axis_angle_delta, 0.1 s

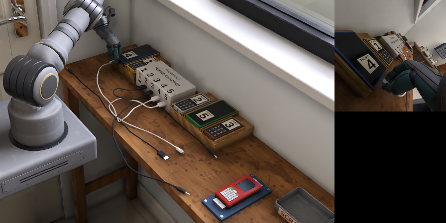R 449 276 848, 0 -4 -100, 4 -100 4, 7, tips 13 29 105, 17 49 105, 4 49 105. Base. Camera -267 -941 1689, 50 63 -60, 81 -59 5

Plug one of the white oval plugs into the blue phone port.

position: 0.2 0.1 -0.1; rotation: -0.12 -0.81 0.57 0.1; gripper: 0.0; thumb: 0.1 1.7 -0.6; index: -0.1 -1.2 -0.4; middle: 0.0 -0.7 -0.3
base: 0.0 0.0 0.0
